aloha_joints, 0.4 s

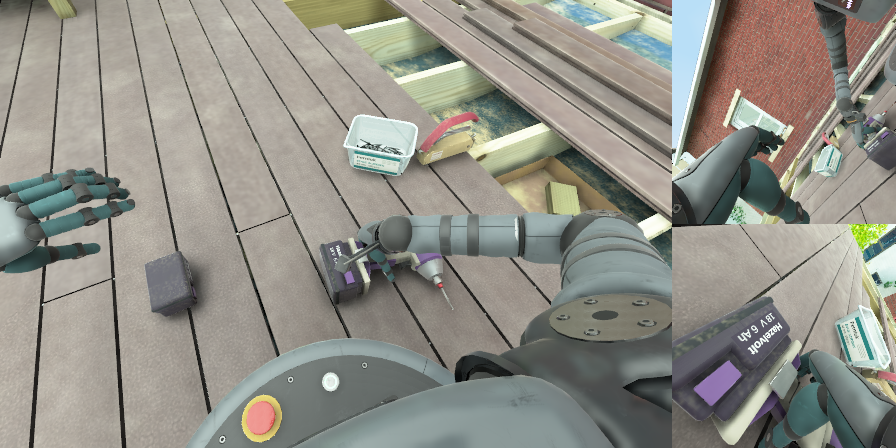R joints 31 58 -70 106 24 -62 57, 374 -257 17, -21 -19 -96, 98 0 -21, 69, tips 13 -13 123, 22 64 123, 5 78 124, -10 103 120, -30 97 106. L joints 22 35 5 97 113 -82 -78, 439 151 323, 38 -66 -64, 11 72 -68, 96, tips 15 9 124, 21 -102 125, 4 -102 126, -13 -103 122, -28 -102 104. Torso joints 23. Head -25 56. Camera 115 -27 652, 51 -24 -83, -42 -91 0
[0.386, 0.618, 0.095, 1.688, 1.974, -1.425, -1.366, 1.00, 0.015, 0.009, 0.124, 0.021, -0.102, 0.125, 0.004, -0.102, 0.126, -0.013, -0.103, 0.122, -0.028, -0.102, 0.104, 0.546, 1.007, -1.217, 1.846, 0.416, -1.088, 0.989, 0.72, 0.013, -0.013, 0.123, 0.022, 0.064, 0.123, 0.005, 0.078, 0.124, -0.010, 0.103, 0.120, -0.030, 0.097, 0.106, 0.023, -0.437, 0.978]

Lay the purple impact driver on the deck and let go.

[0.387, 0.619, 0.095, 1.689, 1.974, -1.425, -1.364, 1.00, 0.015, 0.010, 0.124, 0.021, -0.103, 0.126, 0.004, -0.102, 0.126, -0.013, -0.102, 0.122, -0.028, -0.103, 0.103, 0.554, 1.016, -1.211, 1.866, 0.436, -1.107, 0.981, 0.89, 0.013, -0.013, 0.123, 0.016, 0.081, 0.125, 0.006, 0.096, 0.125, -0.010, 0.105, 0.119, -0.030, 0.097, 0.106, 0.022, -0.439, 0.978]
